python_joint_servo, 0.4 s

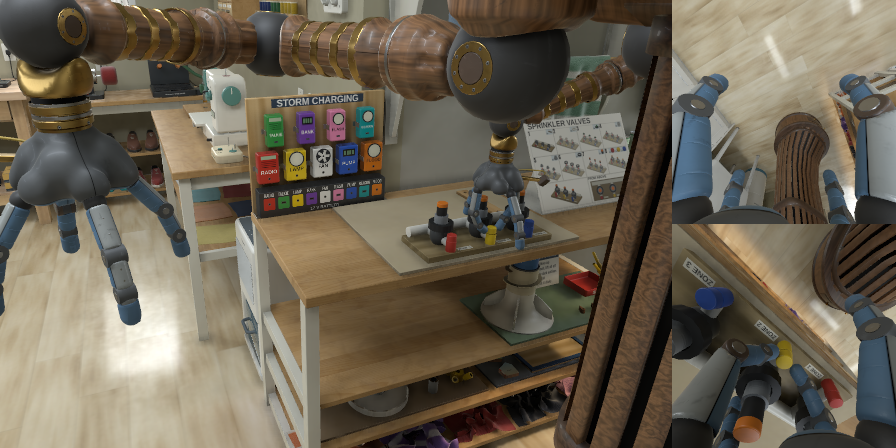R joints 80 86 -122 133 64 -70 -10, 427 -367 78, 0 0 -100, 36 93 0, 27, tips 0 -23 179, 116 0 177, 2 24 178, -115 0 177. L joints -5 88 83 123 -92 -96 61, 376 624 327, -1 0 -100, 100 -1 -1, 195, tips 0 110 179, 110 0 179, 0 -110 179, -110 0 179. Torso joints 373. Camera -231 768 639, 68 -60 -41, -66 -75 0
right.servo_j([1.392, 1.509, -2.126, 2.321, 1.123, -1.220, -0.174])
right.gripper.move(0.027)
right.move_thumb(0.000, -0.023, 0.179)
right.move_index(0.116, 0.000, 0.177)
right.move_middle(0.002, 0.024, 0.178)
right.move_ring(-0.115, 0.000, 0.177)
left.servo_j([-0.086, 1.544, 1.456, 2.147, -1.613, -1.681, 1.067])
left.gripper.move(0.195)
left.move_thumb(0.000, 0.110, 0.179)
left.move_index(0.110, 0.000, 0.179)
left.move_middle(0.000, -0.110, 0.179)
left.move_ring(-0.110, 0.000, 0.179)
torso.move(0.373)

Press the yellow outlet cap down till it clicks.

right.servo_j([1.393, 1.512, -2.122, 2.324, 1.127, -1.222, -0.174])
right.gripper.move(0.032)
right.move_thumb(0.000, -0.026, 0.179)
right.move_index(0.135, 0.000, 0.166)
right.move_middle(0.000, 0.026, 0.178)
right.move_ring(-0.141, 0.000, 0.162)
